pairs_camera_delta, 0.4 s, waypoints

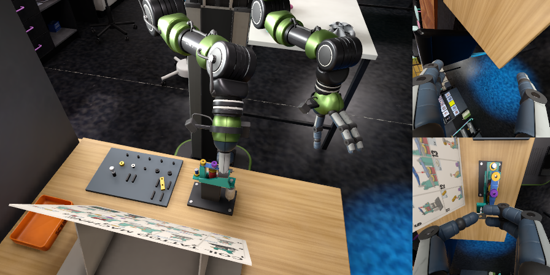R 42 67 624, 1 73 69, 11 -68 72, 8, tips 0 -13 128, 12 11 129, -12 13 130. L 339 21 713, 20 98 6, -21 -1 98, 126, tips 0 75 145, 12 -74 147, -12 -74 147. Base. Camera 1533, 1 -69 -72

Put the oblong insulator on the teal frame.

R: position x=+0 y=+1 z=+1 rotation rx=-0.2 ry=+0.2 rz=-0.1 grip=-4 thumb thumb_x=+0 thumb_y=+2 thumb_z=-1 index index_x=+0 index_y=+1 index_z=+0 middle middle_x=+0 middle_y=-3 middle_z=-1 | L: position x=+0 y=+0 z=+0 index index_x=+0 index_y=+0 index_z=+0 middle middle_x=+0 middle_y=+0 middle_z=+0 | base forward=+0 left=+0 turn_left=+0.0
